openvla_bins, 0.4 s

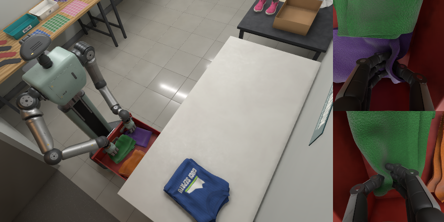R -415 322 1726, 15 46 87, 78 49 -39, 8, tips 0 -16 144, 23 2 145, 0 9 146, -23 4 145. L -297 157 1810, 7 54 84, -82 -44 36, 11, tips 0 17 144, 23 -4 144, 0 -12 146, -23 -4 144. Base. Camera 2266, -14 -52 -84

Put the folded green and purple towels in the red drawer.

128 133 127 129 126 129 1 128 128 128 128 128 128 128 128 128 128 128 128 129 132 127 129 128 130 0 128 128 128 128 128 128 128 128 128 128 128 128 128 128 128
